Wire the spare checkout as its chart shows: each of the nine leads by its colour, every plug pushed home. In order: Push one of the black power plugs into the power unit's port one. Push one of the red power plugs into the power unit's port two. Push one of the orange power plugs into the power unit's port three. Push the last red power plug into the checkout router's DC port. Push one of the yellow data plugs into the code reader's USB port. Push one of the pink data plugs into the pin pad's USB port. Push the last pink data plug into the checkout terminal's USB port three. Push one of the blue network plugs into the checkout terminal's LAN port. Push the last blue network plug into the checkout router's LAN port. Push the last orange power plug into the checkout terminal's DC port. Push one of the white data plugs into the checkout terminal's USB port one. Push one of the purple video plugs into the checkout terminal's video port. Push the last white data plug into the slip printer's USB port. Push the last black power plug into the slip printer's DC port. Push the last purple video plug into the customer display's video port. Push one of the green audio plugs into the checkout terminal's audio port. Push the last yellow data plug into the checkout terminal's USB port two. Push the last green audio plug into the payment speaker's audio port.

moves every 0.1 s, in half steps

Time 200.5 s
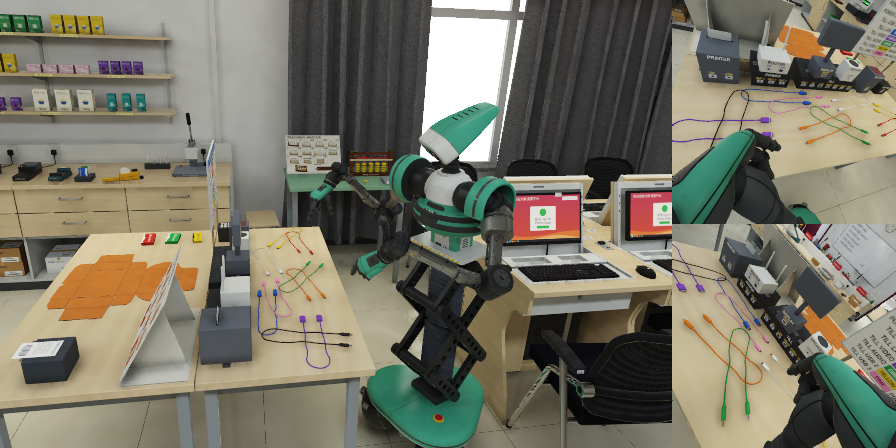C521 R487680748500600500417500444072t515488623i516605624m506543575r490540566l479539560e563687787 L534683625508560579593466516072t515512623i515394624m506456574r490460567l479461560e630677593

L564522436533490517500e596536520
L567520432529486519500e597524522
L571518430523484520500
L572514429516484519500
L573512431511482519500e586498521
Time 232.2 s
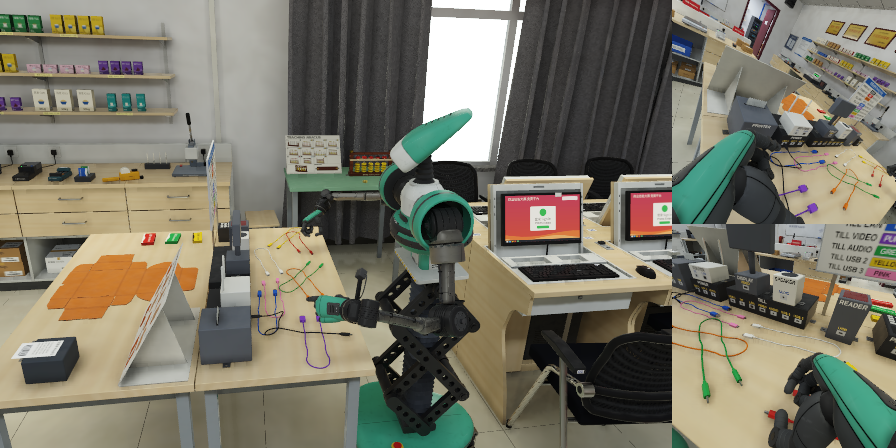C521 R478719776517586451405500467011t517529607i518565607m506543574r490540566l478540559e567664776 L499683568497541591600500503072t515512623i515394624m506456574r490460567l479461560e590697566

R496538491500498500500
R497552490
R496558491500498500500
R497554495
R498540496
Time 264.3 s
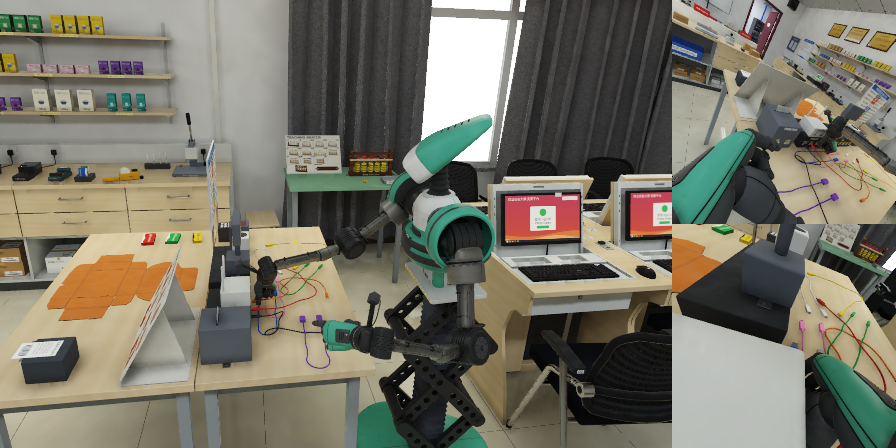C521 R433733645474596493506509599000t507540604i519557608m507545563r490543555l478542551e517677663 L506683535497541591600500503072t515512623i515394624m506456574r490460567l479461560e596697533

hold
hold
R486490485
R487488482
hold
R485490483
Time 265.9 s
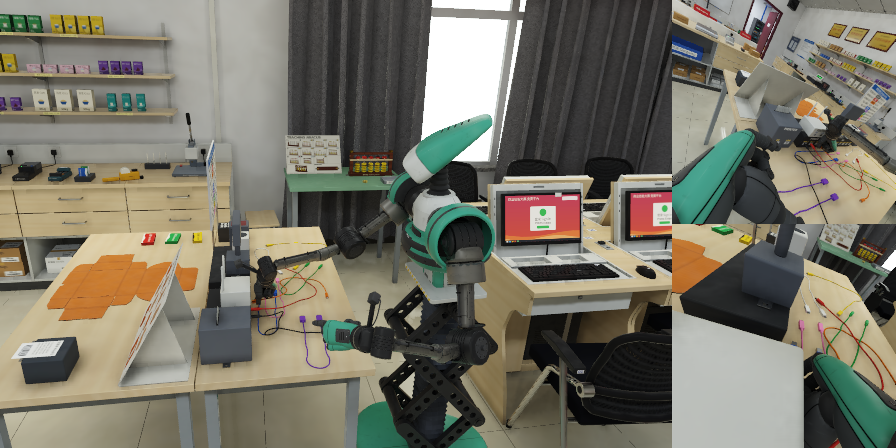C521 R433732643474596493507509599000t507543604i518560609m507545563r490543555l478542551e517676662 L506683535497541591600500503072t515512623i515394624m506456574r490460567l479461560e596697533

R490494485
R493494486
R500494487
R508494489
R515496490
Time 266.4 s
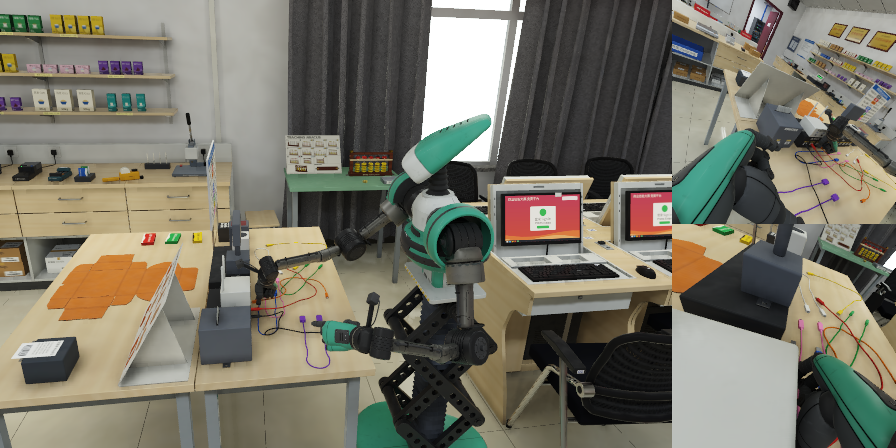C521 R434732643473596492506510599000t510541605i518560609m507545563r490543555l478542551e518678663 L505683535497541591600500503072t515512623i515394624m506456574r490460567l479461560e596697533

R522496494500496504500e514524524
R526500503501490511500t510524480i507468475
R529506510501482515500
R528516517499478521500
R524516517498476523500
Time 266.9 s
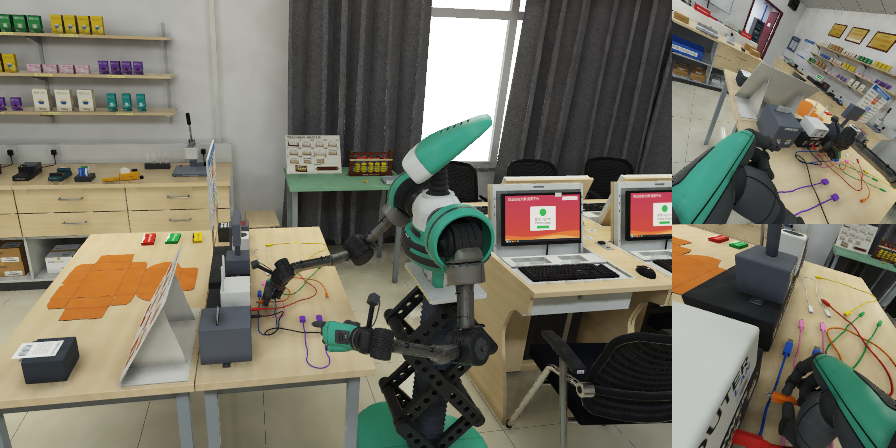C521 R439732644464593489494509599000t512541606i519559609m507546563r490543555l478542551e526688674 L505683534497541591600500503072t515512623i515394624m506456574r490460567l479461560e596697533

R520514513498480519500
R512508507499486512500
R506502504498494505500
R503500501
hold
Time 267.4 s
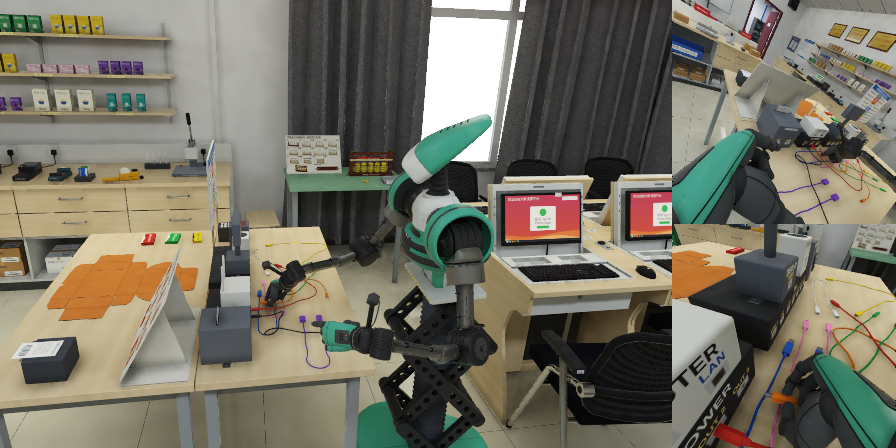C521 R442734646456589484483510598000t512541606i519559609m507546563r490543555l478542551e533692683 L505684535497541591600500503072t515512623i515394624m506456574r490460567l479461560e596697533

hold
R488494494501508493500
R477490489502514486500
R472488487502518481500
R473492491502518481500
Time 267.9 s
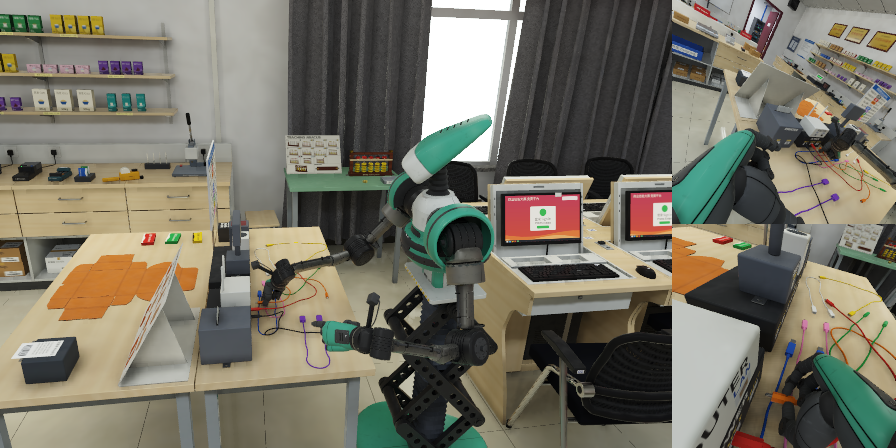C521 R438733645463592488492510599000t512541606i519559609m507546563r490543555l478542551e527688675 L505683535497541591600500503072t515512623i515394624m506456574r490460567l479461560e596697533

R484492494
R496496497502504495500
hold
R500498500
hold
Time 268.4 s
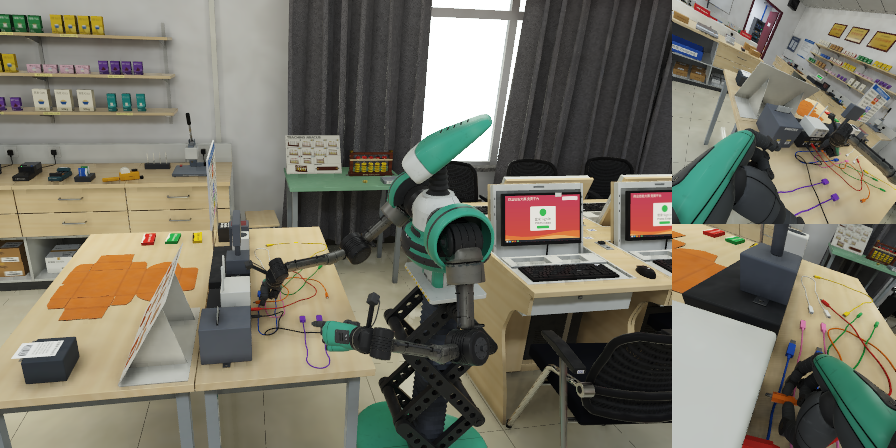C521 R437733644468594491498509600000t512541606i519559609m507546563r490543555l478542551e523685670 L505683535497541591600500503072t515512623i515394624m506456574r490460567l479461560e596697533

R497498499
R497496499
R493496499
R488498499
R488498499
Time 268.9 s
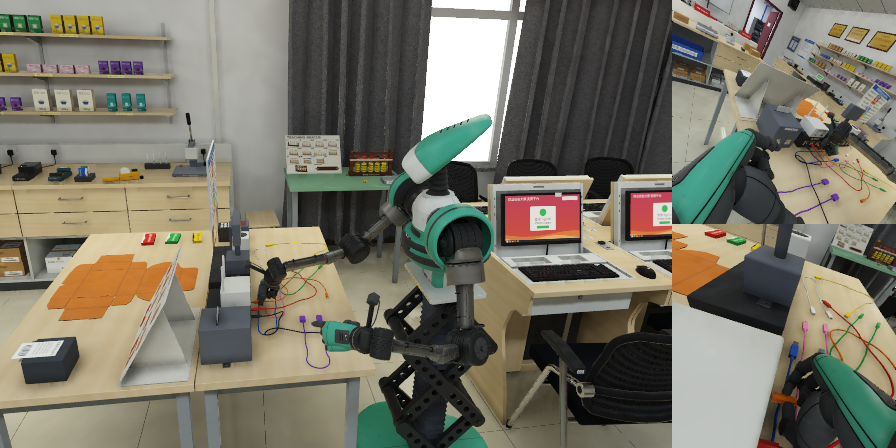C521 R435732643468594490498509600000t511541606i519559609m507546563r490543555l478542551e522684669 L505683535497541591600500503072t515512623i515394624m506456574r490460567l479461560e596697533

R493498499
hold
hold
R495500498499502503500
R489500496501504502500
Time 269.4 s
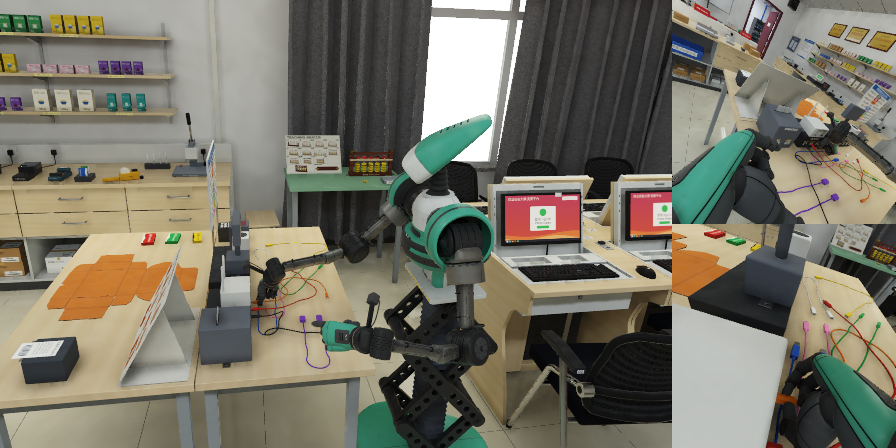C521 R434732643467594491499509600000t511541606i519559609m507546563r490543555l478542551e522683668 L505683535497541591600500503072t515512623i515394624m506456574r490460567l479461560e596697533

R487500495500504500500
R485498496500504500500
R482498495498504501500
R479496494500504500500
R479496493501504502500
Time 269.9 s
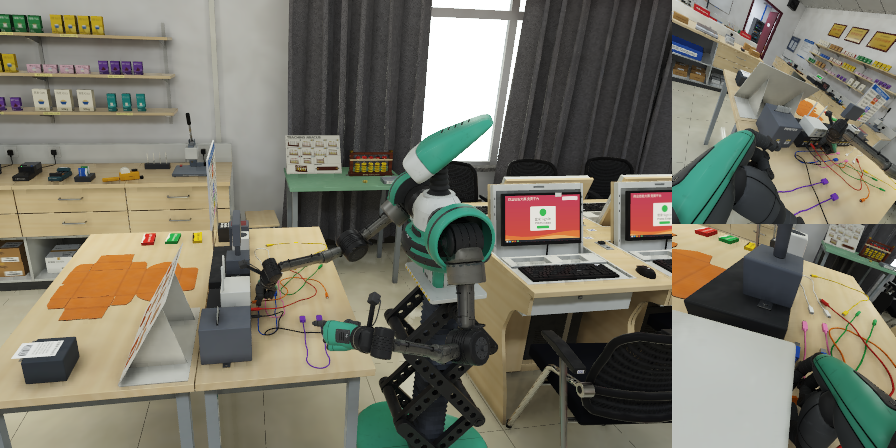C521 R432732644468594493504509600000t508542605i519559609m507546563r490543555l478542551e520680665 L506683535497541591600500503072t515512623i515394624m506456574r490460567l479461560e596697533

R478496491499504503500
R478496491
hold
hold
hold
R483494488501500502500
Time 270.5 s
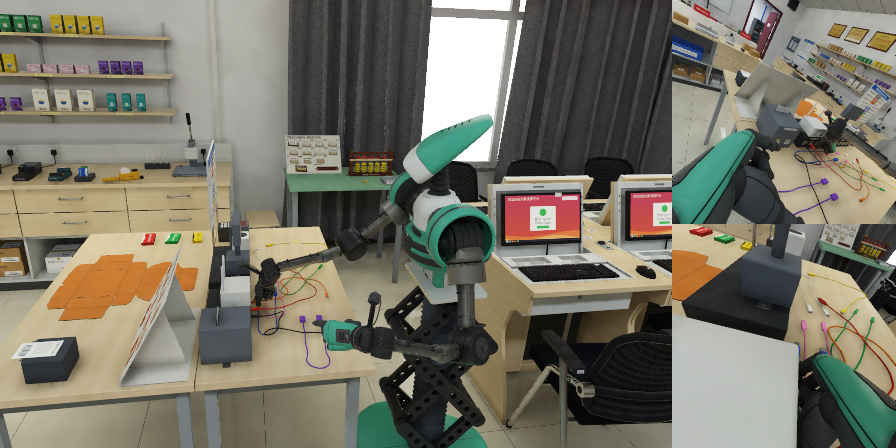C521 R432733644467594493506509599000t506543604i519559609m507546563r490543555l478542551e519678664 L506683535497541591600500503072t515512623i515394624m506456574r490460567l479461560e596697533

R484494485501504502500
hold
hold
R482494486
hold
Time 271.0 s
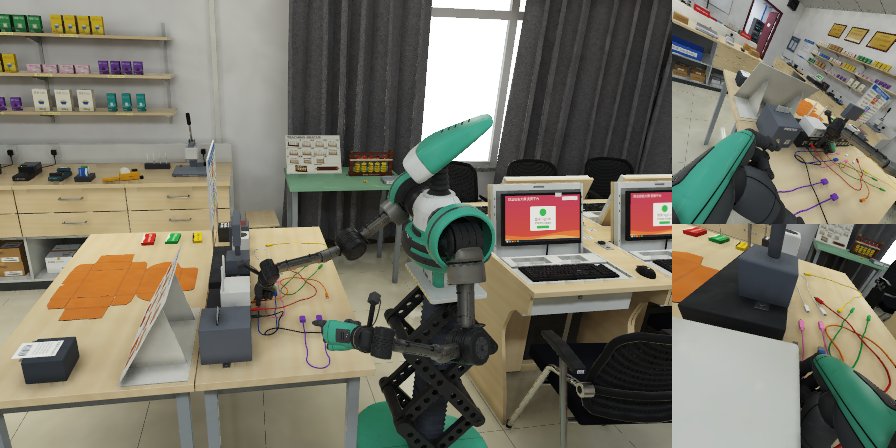C521 R432733644467594495509509599000t506543603i519559608m507546563r490543555l478542551e518677662 L506683535497541591600500503072t515512623i515394624m506456574r490460567l479461560e596697533

hold
R484494481
R483492479498498501500
hold
hold
hold
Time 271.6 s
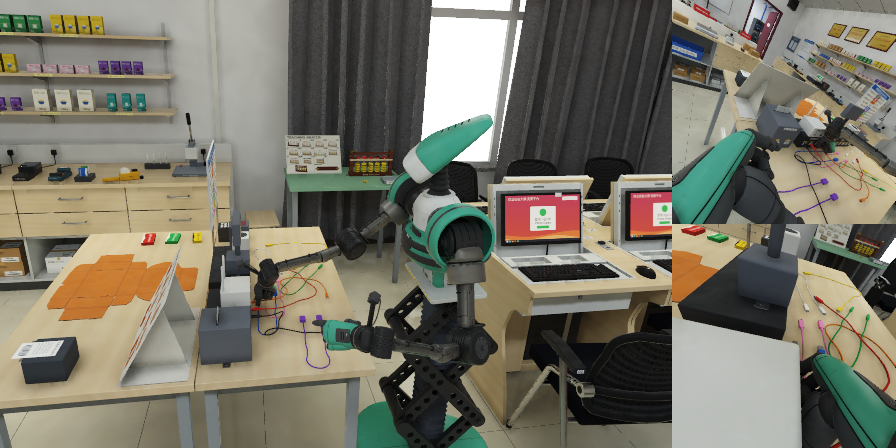C521 R432732643467594494510509599000t506544603i519560609m507546563r490543555l478542551e518677662 L506683535497541591600500503072t515512623i515394624m506456574r490460567l479461560e596697533

hold
hold
R486492480
R485492478
R485492478
Rt515520483
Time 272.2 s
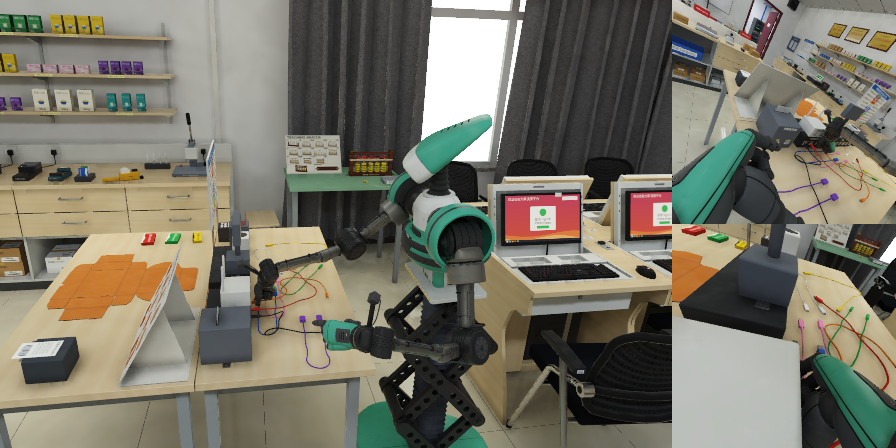C521 R432732643467594494510509599000t506544603i518561609m507546563r490543555l478542551e518677661 L506683535497541591600500503072t515512623i515394624m506456574r490460567l479461560e596697533

hold
hold
hold
R489494483t513518486i506471480m500499501r500500501l500500501
R494494483t510507494i504481489m500499505r500498504
